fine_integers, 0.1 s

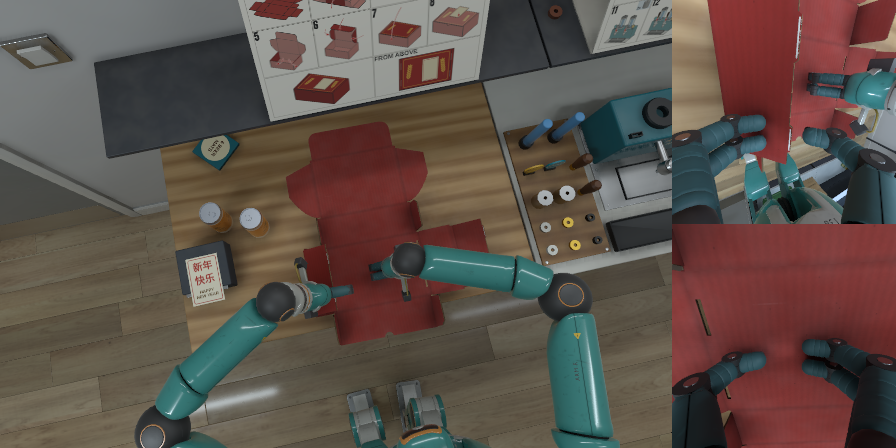R 518 -45 2, 0 1 -100, 0 100 1, 35, tips 0 -26 130, 12 25 131, -12 25 131. L 484 120 126, 0 -45 -89, -1 -89 45, 35, tips 0 27 130, 12 -26 131, -12 -25 131. Base. Camera 449 119 1193, 18 -3 -98, -20 -98 0
51764,-4485,245,75,31389,126,3461,0,-2635,12957,1152,2535,13062,-1151,2536,13068,48359,11986,12588,26718,-104,63,3541,0,2702,12971,1151,-2563,13095,-1151,-2535,13065,0,0,0

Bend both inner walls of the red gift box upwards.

51731,-4531,-274,88,31416,84,3680,0,-2596,13064,1151,2717,13147,-1152,2738,13244,48442,9254,12624,25999,-111,111,3535,0,2609,12980,1151,-2491,13136,-1152,-2504,13104,-1,-1,0
